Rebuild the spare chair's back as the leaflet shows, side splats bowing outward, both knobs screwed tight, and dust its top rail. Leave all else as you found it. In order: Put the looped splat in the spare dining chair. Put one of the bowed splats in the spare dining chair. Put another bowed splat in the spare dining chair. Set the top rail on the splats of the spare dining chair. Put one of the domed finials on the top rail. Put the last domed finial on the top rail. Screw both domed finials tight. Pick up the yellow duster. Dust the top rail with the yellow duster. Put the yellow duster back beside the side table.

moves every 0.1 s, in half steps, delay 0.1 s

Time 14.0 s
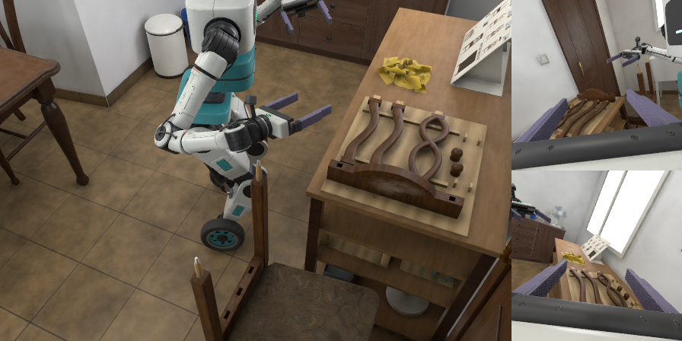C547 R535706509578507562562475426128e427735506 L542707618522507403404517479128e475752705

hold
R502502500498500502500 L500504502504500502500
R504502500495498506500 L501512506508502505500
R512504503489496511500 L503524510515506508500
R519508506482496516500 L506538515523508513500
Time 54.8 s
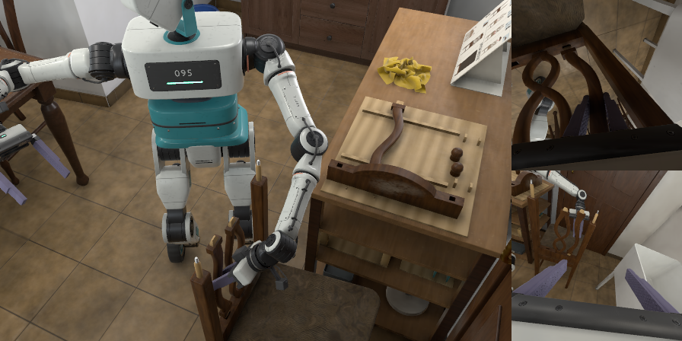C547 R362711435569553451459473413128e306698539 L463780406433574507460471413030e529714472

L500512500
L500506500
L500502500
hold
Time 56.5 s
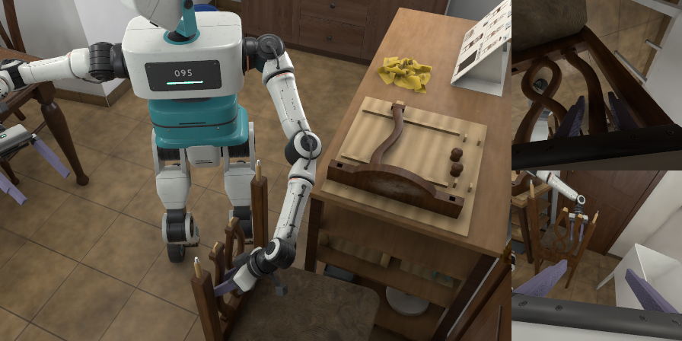C547 R362711435569553451459473413128e306698539 L463787406433574507459471413050e525717472

hold
hold
hold
L510490499
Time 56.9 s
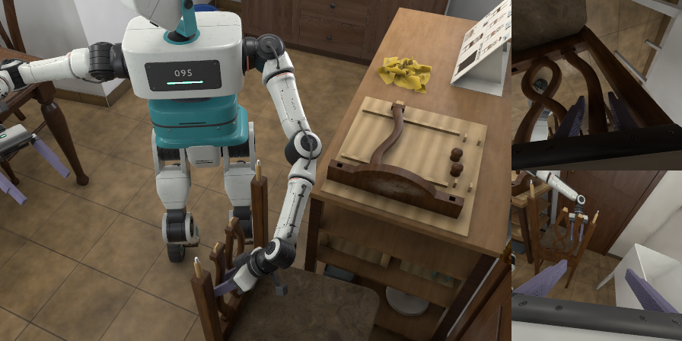C547 R362711435569553451459473413128e306698539 L463787406433574507459471413050e525717472

L525474497500498500500
L545452497498496498500e557474514
L561436499494492495500e584464525
L566430503487484491500
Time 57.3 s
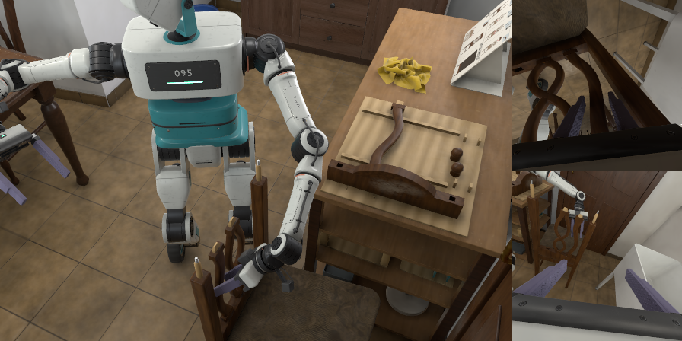C547 R362711435569553451459473413128e306698539 L468781406434575505461471413050e532714473

L563432509483478486500
L563434513481476486500
L563438517479476486500
L564442519480476484500
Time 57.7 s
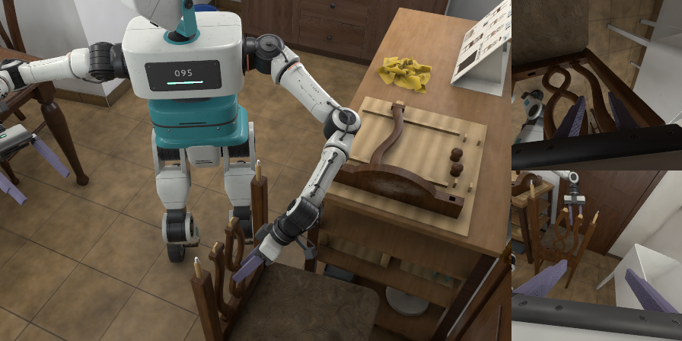C547 R362711435569553451459473413128e306698539 L483766407442580485472463411050e555705485

L566446519482478484500
L570450522482478482500
L576452524482476480500
L579454529484476478500
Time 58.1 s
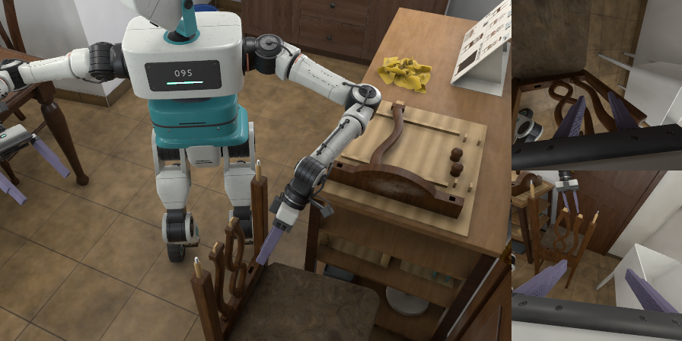C547 R362711435569553451459473413128e306698539 L498754412458583463482452414050e569697499

L583456531487476476500
L585462535488476477500
L586466542493476475500
L588468546495474473500
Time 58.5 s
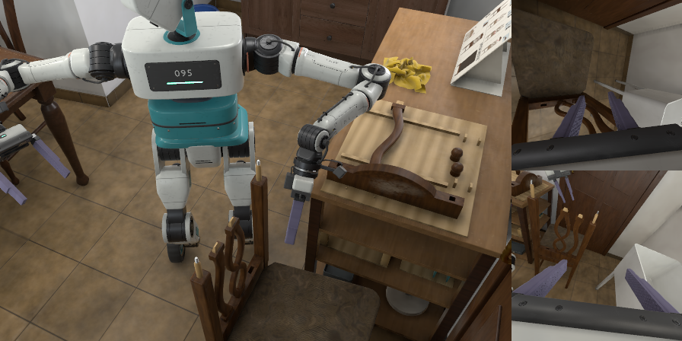C547 R362711435569553451459473413128e306698539 L517744419482583447490445417050e576690514

L589472550497474473500
L590476556501474474500
L592480562505474474506
L591484568509474475500
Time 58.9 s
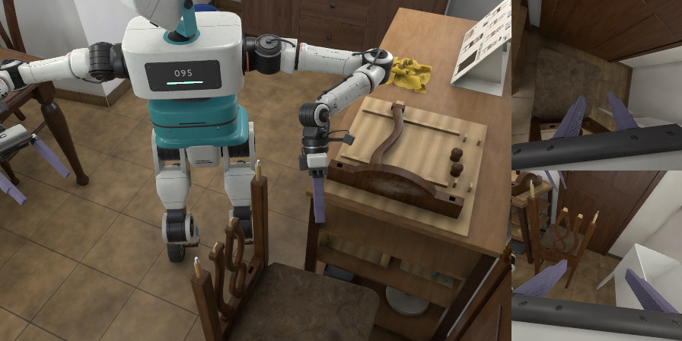C547 R362711435569553451459473413128e306698539 L537737430509582443495444418050e580686526

L591488572511472475500
L588492576515472477500
L586494580516472482500
L583498584518472484500
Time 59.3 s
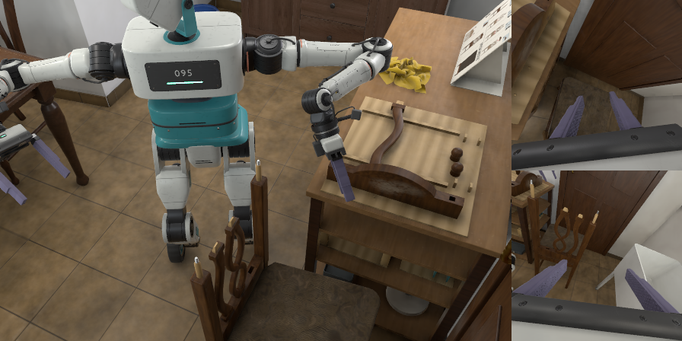C547 R362711435569553451459473413128e306698539 L557734446535581453503449414056e581683536

L581502587520472486500
L577506589519472488500e499494544
L573510590519472488500e495498542
L566516594519472490500
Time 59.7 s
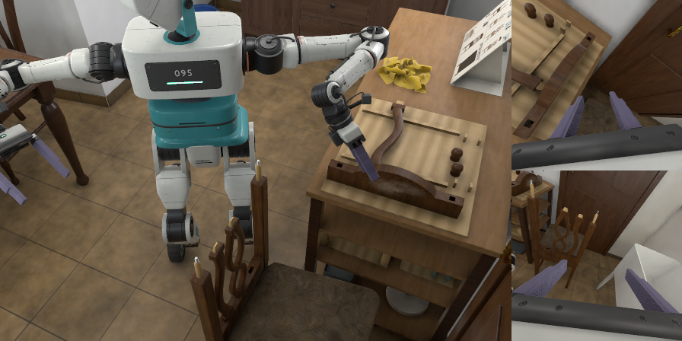C547 R362711435569553451459473413128e306698539 L575734466552581473517460410056e580681547

L562522595519472492500
L556530597521472494500
L552538596521472496500
L548542596521472496500
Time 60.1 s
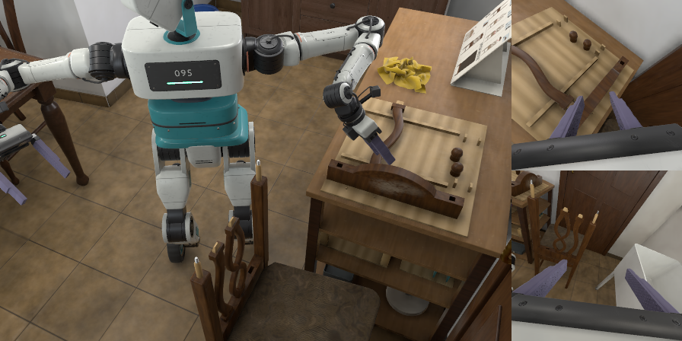C547 R362711435569553451459473413128e306698539 L589739487560580497534472410056e578679558

L544542597521472496500e491492523
L538544597521472496500e494494517
L534544594523470496500e499494508
L530540592523470496500
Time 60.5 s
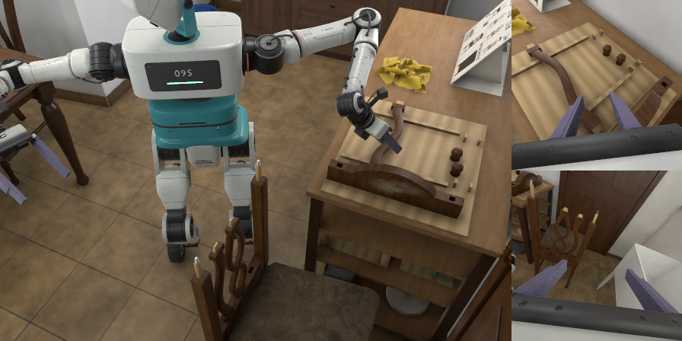C547 R362711435569553451459473413128e306698539 L599748509560577523552484416056e576676564

L525536585523472496500
L518530574523474496500
L512522560519478496500
L506514541514484498500
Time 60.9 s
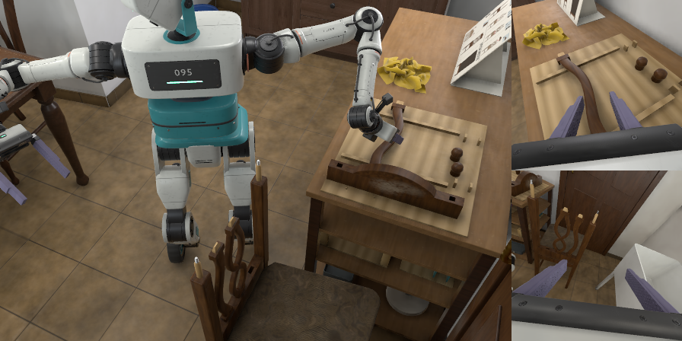C547 R362711435569553451459473413128e306698539 L604757528554569548569496428056e577675561

L503506525508490499500
L501502510
hold
hold
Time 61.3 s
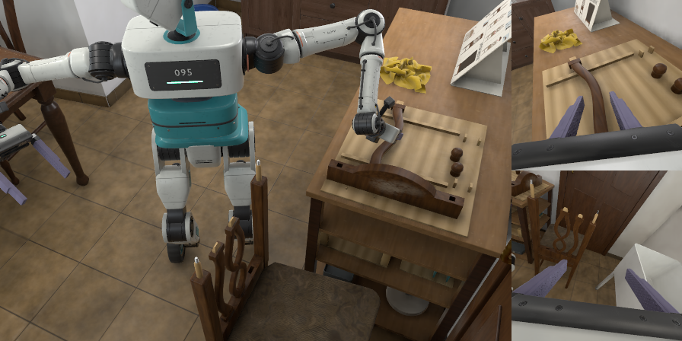C547 R362711435569553451459473413128e306698539 L605758534550565557575500434056e577676559

hold
L504510502
L507522507
L509536511
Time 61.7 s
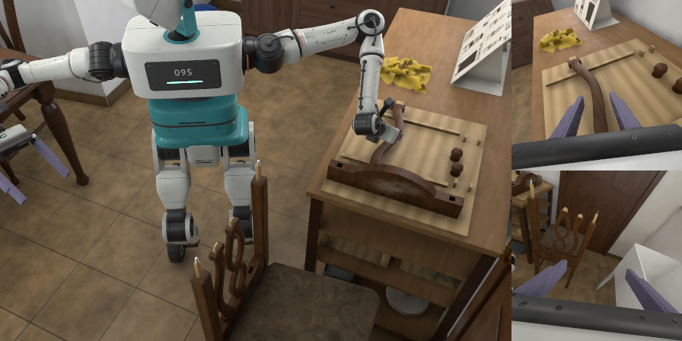C547 R362711435569553451459473413128e306698539 L606761535550565557575500434056e578676559

L509544511
L509544511
L507538507500500500500
L506528505
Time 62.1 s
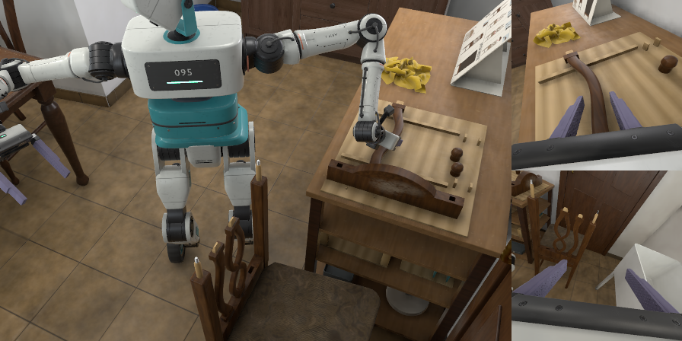C547 R362711435569553451459473413128e306698539 L608769537550564558575500434056e578677556

L504518504500500500460
L502510502500500500460
L500504500500500500460
hold
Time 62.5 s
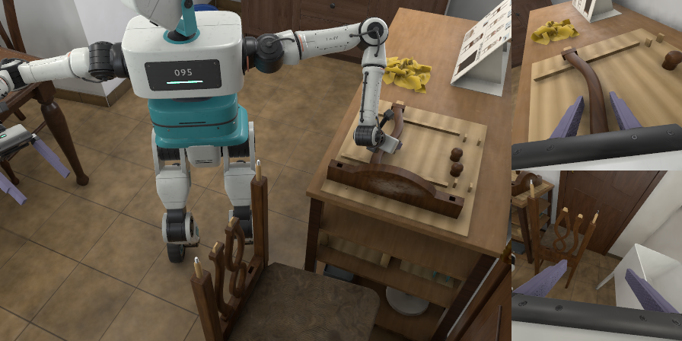C547 R362711435569553451459473413128e306698539 L609773538550564558575500434056e579678553

L500500500500500500460
L500500500500500500470
hold
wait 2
L500488500e496502514
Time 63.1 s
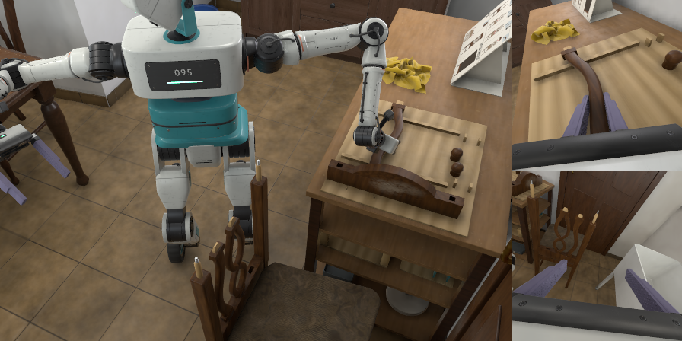C547 R362711435569553451459473413128e306698539 L609773538550564558575500434030e579678553

L500476500
L500460500
L500450500
L500460500
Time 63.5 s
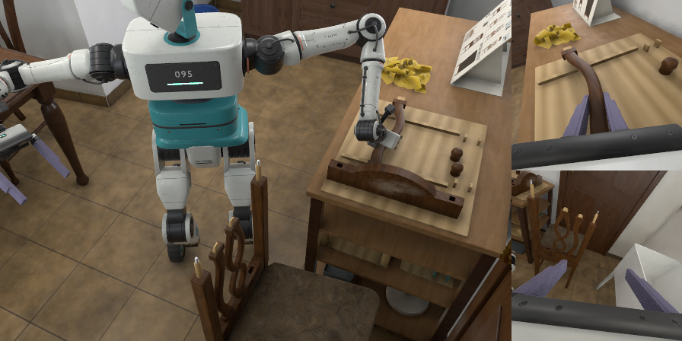C547 R362711435569553451459473413128e306698539 L609767538550565557575500434030e578677557

L500474502
hold
L500496500
hold
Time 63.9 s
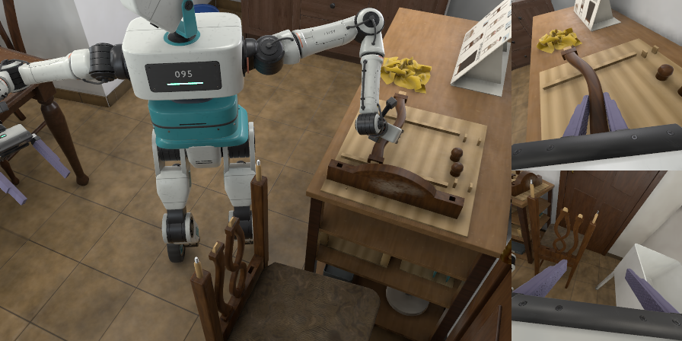C547 R362711435569553451459473413128e306698539 L609762538550564558575500434030e577675560

L500500500
L500498500
L504484496494500499500
L511464489488498497500
L517436476478498496500e480488554
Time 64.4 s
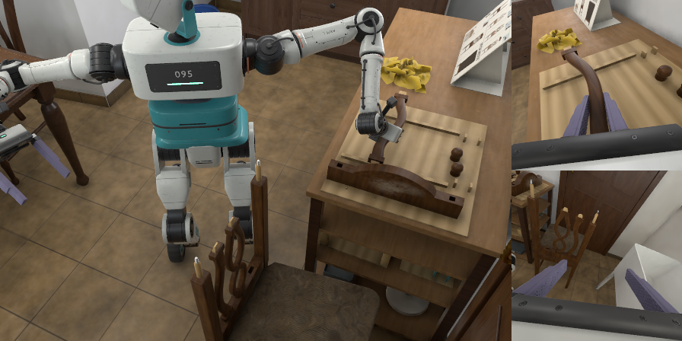C547 R362711435569553451459473413128e306698539 L609760537551565557575499434030e576674562

L518416464469498493500e475494564
L515414453463496490500e476496552
L512420443463498490500e482498536
L507426436463500492500e487508525
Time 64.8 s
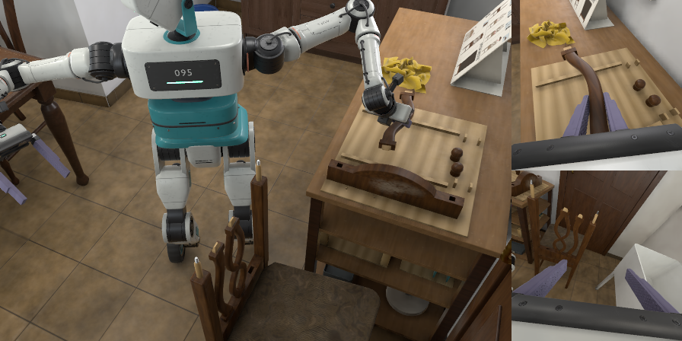C547 R362711435569553451459473413128e306698539 L613744530553574541576480439030e571672574

L501430434461500492500e492512517
L495434435461500492500e494518513
L489432436460500494500
L482430442462500498500
